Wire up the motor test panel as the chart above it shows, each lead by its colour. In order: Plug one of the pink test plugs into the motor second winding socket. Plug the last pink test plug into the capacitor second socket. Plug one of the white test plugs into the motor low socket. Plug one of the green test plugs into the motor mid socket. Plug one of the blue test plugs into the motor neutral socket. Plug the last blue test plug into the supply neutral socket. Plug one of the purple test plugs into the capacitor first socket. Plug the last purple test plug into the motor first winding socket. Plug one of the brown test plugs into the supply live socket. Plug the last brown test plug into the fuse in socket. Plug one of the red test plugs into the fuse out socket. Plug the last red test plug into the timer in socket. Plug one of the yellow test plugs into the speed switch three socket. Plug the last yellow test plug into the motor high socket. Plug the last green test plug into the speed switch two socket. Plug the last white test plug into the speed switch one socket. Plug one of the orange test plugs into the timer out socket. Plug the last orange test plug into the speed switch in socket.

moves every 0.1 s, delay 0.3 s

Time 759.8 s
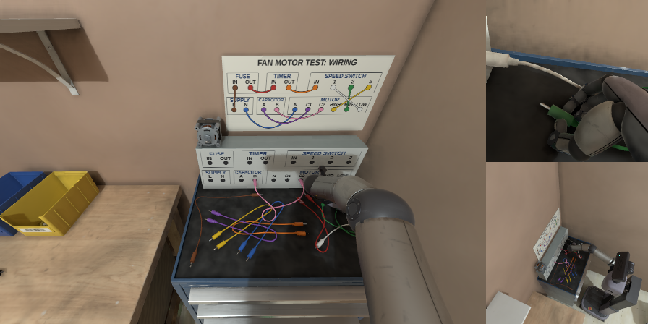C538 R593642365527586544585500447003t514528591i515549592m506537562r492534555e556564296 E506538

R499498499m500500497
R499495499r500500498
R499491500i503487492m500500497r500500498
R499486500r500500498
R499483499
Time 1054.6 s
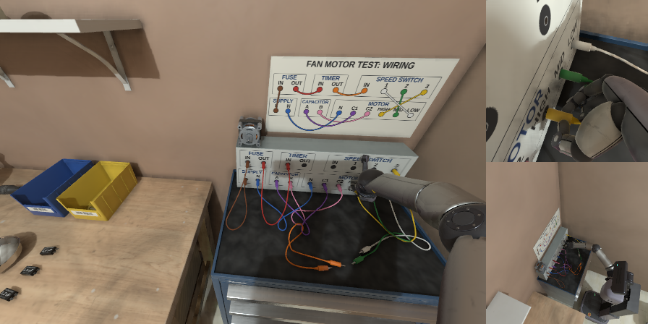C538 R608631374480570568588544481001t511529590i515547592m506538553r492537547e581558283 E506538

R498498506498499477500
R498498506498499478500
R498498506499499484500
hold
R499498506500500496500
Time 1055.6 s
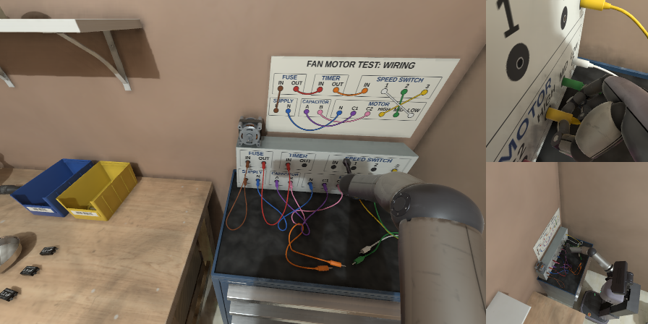C538 R609631374506576565598509480001t511529590i515547592m506538553r492537547e567555291 E506538

R498496494t503499500i500503499m500500505r500499505
R497494493t503496501i499507500m500498507r500498507
R498489492t502495501i498507500m500499506r500498507
R498486491500499500500t501496500r500499506
R500484488500492500500t500499500i499501500r500500502
R500484485499484499500
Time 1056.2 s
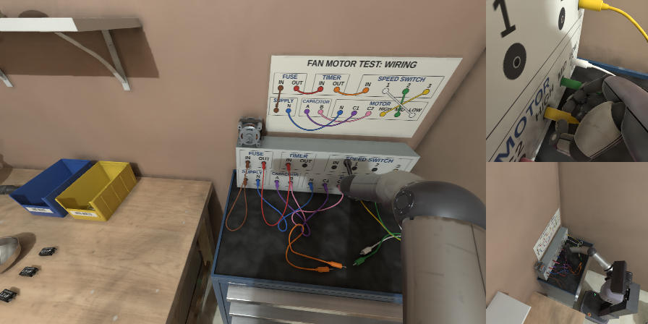C538 R608630372506575565598509481005t514527590i515552592m506536559r492534553e566551288 E506538

R499486482498479499500i500499500r500500499
R498488481497476499500
R497491481496476499500
R497493483496476499500
R498495484497476499500
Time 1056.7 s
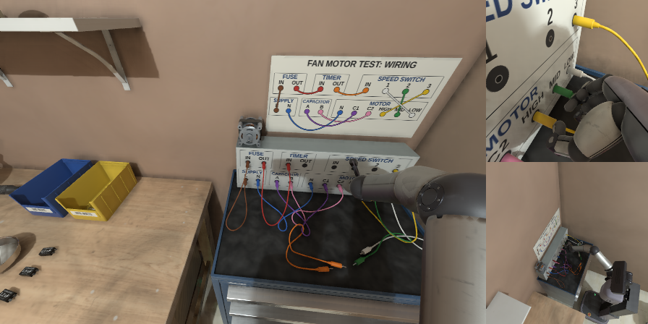C538 R608625367495576565600508498008t515525591i515554592m506536562r492534556e569542282 E506538

R497497486497475499500
R497498487497475499500
R497499487497475498500
R497499486497476498500
R497499484498476497500
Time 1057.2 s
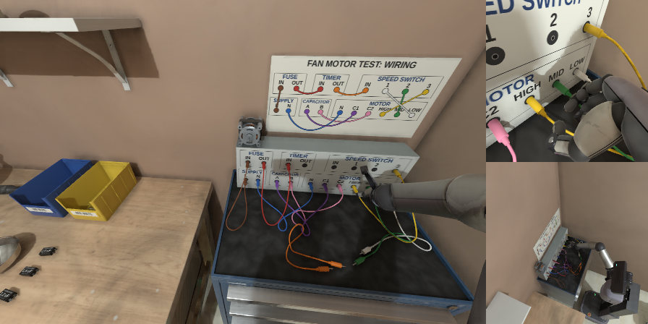C538 R607623360475579555594507532008t515525591i515554592m506536562r492533556e580539272 E506538

R497499483498476498500
R497498481499476498500
R496498479499476497500
R496498478499475497500
R496499476499475497500
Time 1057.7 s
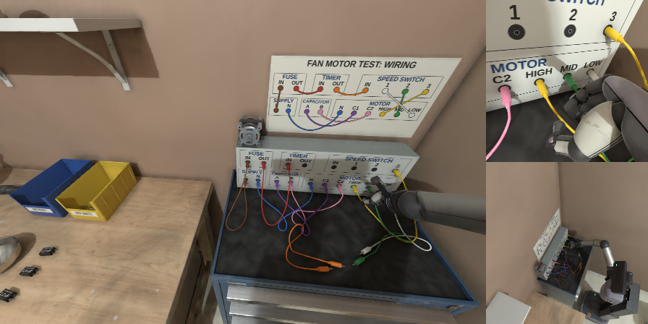C538 R605622354462582543580506560008t515525591i515554592m506536562r492533556e587540265 E506538

R496499475500475498500
R496499474500476498500
R496499474500476498500
R496500475500476498500
R496502475500475498500
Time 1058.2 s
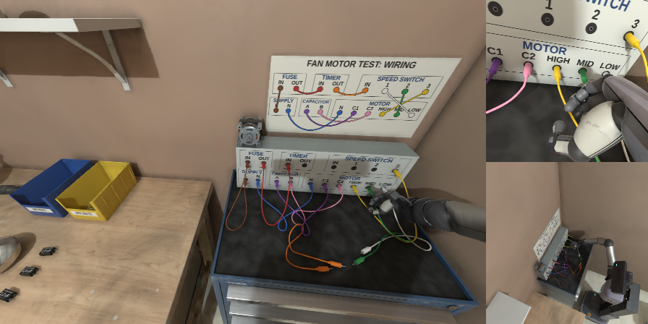C538 R604622345453584526554504584008t515525591i515554592m506536562r492533556e594542256 E506538

R496503476501475499500
R496504477501475499500
R496505477501476499500
R495506478501476499500
R494507478500476499500
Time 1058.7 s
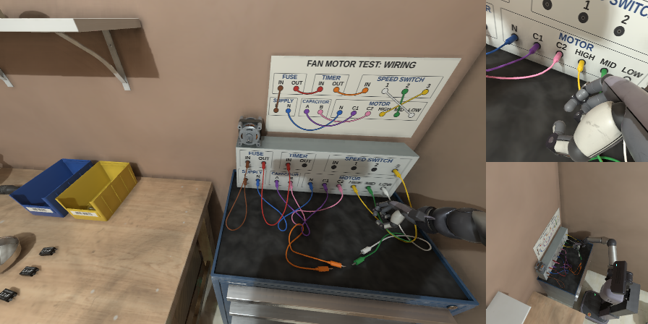C538 R602623333449585507518502598008t515525591i515554592m506536562r492533556e599547248 E506538

R494508479500475500500
R492510480500475500500
R491512481501475500500
R488514483501477499500
R486515485501479499500
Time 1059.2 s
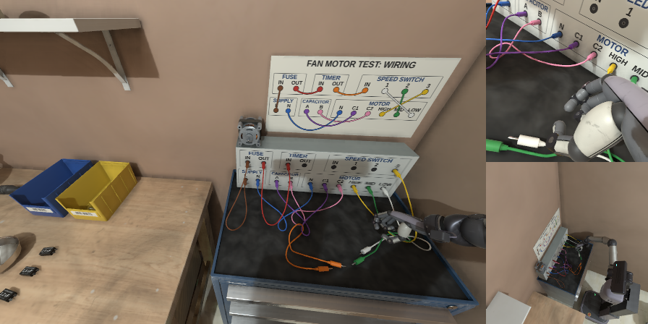C538 R600626324450586492486501599008t515525591i515554592m506536562r492533556e601551247 E506538

R488511490501486499500
hold
hold
hold
hold
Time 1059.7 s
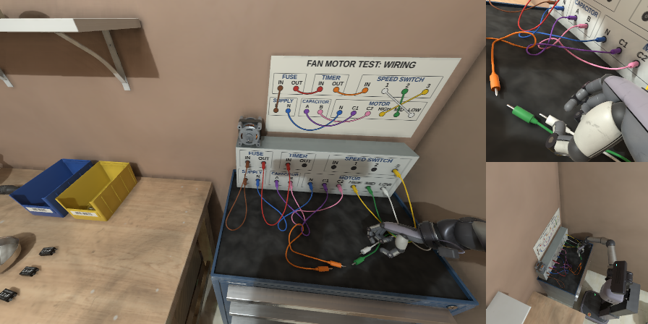C538 R596632317456587478456500590008t515525591i515554592m506536562r492533556e603555250 E506538

R491500496500501500500
R483501493500502500500
R477502489500503499500e499488489
R475502488501503499500
R474502488501503499500
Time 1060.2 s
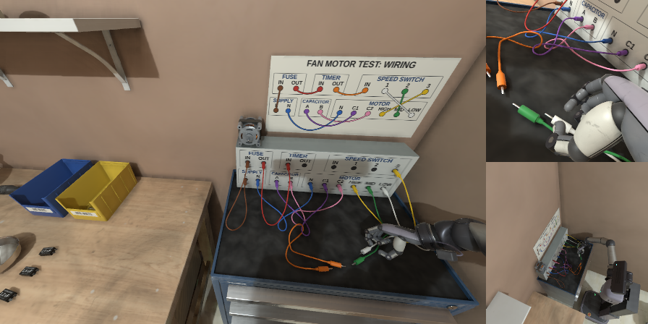C538 R594632316456587477455500589008t515525591i515554592m506536562r492533556e602555250 E506538

R475504489501503499500
R479510490500502499500
R483517492
R490520495
R496519499
